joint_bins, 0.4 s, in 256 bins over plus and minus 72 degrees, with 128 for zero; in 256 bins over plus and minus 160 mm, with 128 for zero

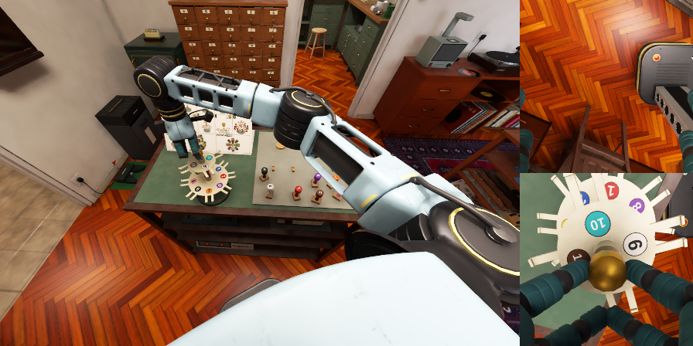R joints 88 5 -79 59 83 -99 -120, 550 -6 234, -1 0 -100, -99 12 1, 21, tips 19 -18 130, 19 19 131, -19 6 126, -19 -5 126. L joints 37 130 -21 113 -53 97 -85, 292 450 398, 0 0 -100, 0 -100 0, 112, tips 19 66 131, 19 -66 131, -19 -66 131, -19 66 131. Torso joints 749. Base. Head -26 52. Camera 121 -30 622, 55 -27 -79, -44 -90 0

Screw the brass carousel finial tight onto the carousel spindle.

126 127 132 123 123 127 210 14 128 128 128 128 128 128 128 128 128 128 128 128 128 128 128 128 128 128 128 255 128 128 128 128 128 128 128 128 128 128 128 128 128 128 128 128 128 128
